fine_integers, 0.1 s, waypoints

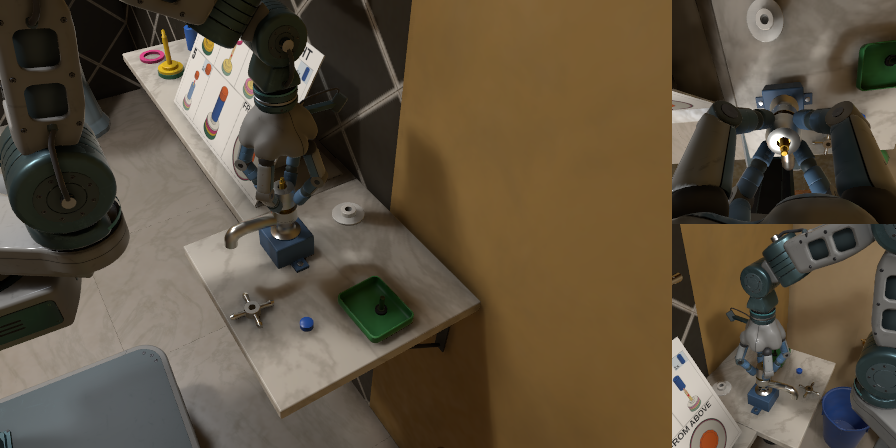R 490 -72 131, 0 0 -100, -72 -70 0, 35, tips 0 -28 157, 27 0 157, 0 27 157, -27 0 157. Camera 245 -700 705, 34 63 -69, 88 -47 1
48989,-7237,13053,28921,-12244,-34,3534,0,-2780,15653,2729,0,15672,0,2654,15722,-2720,0,15660

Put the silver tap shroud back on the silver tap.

48993,-7235,12544,28957,-12147,49,2112,0,-1389,15111,658,0,14647,0,349,14641,-629,0,14699
